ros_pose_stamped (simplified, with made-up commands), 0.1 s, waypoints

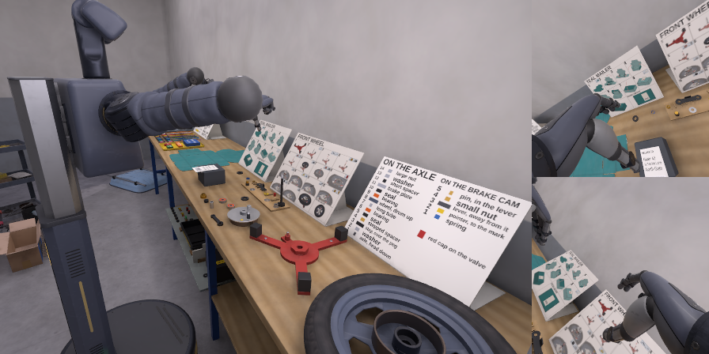R 557 -185 366, 60 24 -77, 71 29 64, 79, tips 15 -1 124, 23 91 125, 6 95 125, -10 40 66, -21 39 59. L 573 148 319, 0 0 -100, -100 0 0, 96, tips 15 12 123, 21 -106 124, 4 -106 125, -13 -107 122, -28 -104 102. Base. Camera -177 -1019 523, 63 70 -34, 75 -66 2
right_pose: {position: {x: 0.5573, y: -0.1853, z: 0.3661}, orientation: {x: 0.526, y: 0.779, z: 0.282, w: 0.193}}
right_gripper: {position: 0.0790}
right_thumb: {thumb_x: 0.0151, thumb_y: -0.0010, thumb_z: 0.1243}
right_index: {index_x: 0.0234, index_y: 0.0909, index_z: 0.1253}
right_middle: {middle_x: 0.0061, middle_y: 0.0950, middle_z: 0.1253}
right_ring: {ring_x: -0.0097, ring_y: 0.0397, ring_z: 0.0659}
right_little: {little_x: -0.0208, little_y: 0.0386, little_z: 0.0595}
left_pose: {position: {x: 0.5732, y: 0.1480, z: 0.3191}, orientation: {x: -0.707, y: 0.707, z: 0.000, w: 0.000}}
left_gripper: {position: 0.0960}
left_thumb: {thumb_x: 0.0151, thumb_y: 0.0120, thumb_z: 0.1231}
left_index: {index_x: 0.0211, index_y: -0.1057, index_z: 0.1242}
left_middle: {middle_x: 0.0040, middle_y: -0.1062, middle_z: 0.1253}
left_ring: {ring_x: -0.0125, ring_y: -0.1069, ring_z: 0.1215}
left_little: {little_x: -0.0281, little_y: -0.1044, little_z: 0.1022}
base: {forward: 0.0000, left: 0.0000, turn_left: 0.000}

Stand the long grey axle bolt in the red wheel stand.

right_pose: {position: {x: 0.5735, y: -0.2154, z: 0.2877}, orientation: {x: 0.518, y: 0.832, z: 0.170, w: 0.106}}
right_gripper: {position: 0.0506}
right_thumb: {thumb_x: 0.0151, thumb_y: 0.0140, thumb_z: 0.1244}
right_index: {index_x: 0.0240, index_y: 0.0761, index_z: 0.1253}
right_middle: {middle_x: 0.0061, middle_y: 0.0796, middle_z: 0.1253}
right_ring: {ring_x: -0.0097, ring_y: 0.0398, ring_z: 0.0673}
right_little: {little_x: -0.0211, little_y: 0.0391, little_z: 0.0596}
left_pose: {position: {x: 0.5734, y: 0.1481, z: 0.3192}, orientation: {x: -0.707, y: 0.707, z: 0.000, w: 0.000}}
base: {forward: 0.0000, left: 0.0000, turn_left: 0.001}
